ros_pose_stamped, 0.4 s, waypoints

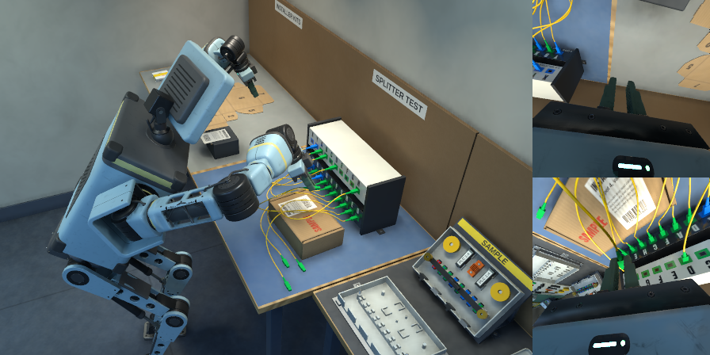R 611 -70 188, 49 -4 -87, 9 100 0, 11. L 448 417 275, 37 11 -92, -29 96 0, 19. Base. Camera 391 -1278 1149, 5 79 -61, 100 -6 0
right_pose: {position: {x: 0.6111, y: -0.0701, z: 0.1880}, orientation: {x: 0.043, y: 0.966, z: -0.009, w: 0.255}}
right_gripper: {position: 0.0107}
left_pose: {position: {x: 0.4483, y: 0.4175, z: 0.2754}, orientation: {x: -0.145, y: 0.969, z: 0.027, w: 0.196}}
left_gripper: {position: 0.0187}
base: {forward: 0.0000, left: 0.0000, turn_left: 0.000}

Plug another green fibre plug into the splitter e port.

right_pose: {position: {x: 0.6636, y: -0.0058, z: 0.1960}, orientation: {x: -0.098, y: 0.961, z: 0.031, w: 0.258}}
right_gripper: {position: 0.0000}
left_pose: {position: {x: 0.4485, y: 0.4173, z: 0.2752}, orientation: {x: -0.145, y: 0.969, z: 0.027, w: 0.196}}
